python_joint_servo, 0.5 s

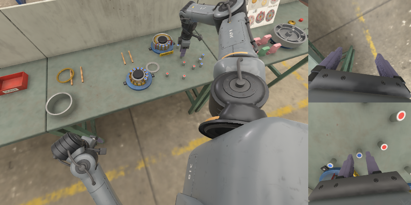R joints 72 92 -109 51 -60 23 40, 193 -818 53, 0 0 -100, -27 96 0, 36. L joints 22 -10 -36 91 12 -115 26, 462 -35 85, 0 0 -100, 0 100 0, 94. Torso joints 444. Base. Head -73 64. Camera 178 -59 736, 12 -42 -90, -96 -29 0
right.servo_j([1.262, 1.604, -1.898, 0.895, -1.053, 0.393, 0.692])
right.gripper.move(0.036)
left.servo_j([0.390, -0.183, -0.635, 1.582, 0.213, -2.010, 0.458])
left.gripper.move(0.094)
torso.move(0.444)
base.move(0.000, 0.000, 0.000)
head.move(-1.281, 1.118)

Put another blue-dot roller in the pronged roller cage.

right.servo_j([1.227, 1.582, -1.932, 0.884, -0.989, 0.429, 0.731])
